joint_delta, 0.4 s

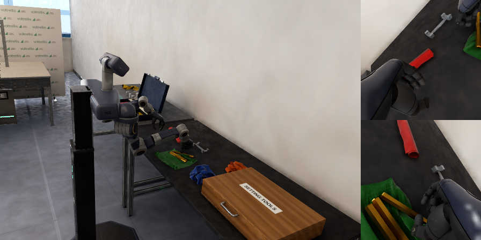R joints -49 46 51 73 -10 -76 -43, 568 28 874, 0 0 -100, 74 67 0, 12, tips 17 28 106, 17 66 108, 6 43 74, -10 40 66, -21 39 60. L joints 76 53 -76 114 48 -80 17, 462 276 963, 0 0 -100, -99 15 0, 26, tips 15 -26 124, 21 -67 125, 4 -68 125, -13 -68 121, -28 -69 109. Torso joints 597. Base. Camera -312 -1577 1799, 43 83 -35, 90 -43 8

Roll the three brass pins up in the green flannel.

R502485505484516528494501t500501500i500500500m500500501r500500500l500500500 L500500500500500500500499t500500500i500500500m500500500r500499501l500500500 B500500500
